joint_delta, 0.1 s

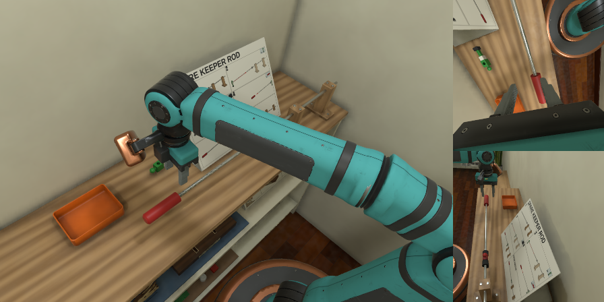R joints -16 -17 110 0 87 -70, 465 112 195, 0 0 -100, -100 7 0, 48. Base. Camera 98 394 799, 41 -52 -75, -71 -70 10

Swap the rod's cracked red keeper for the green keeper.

R498496505502505460500
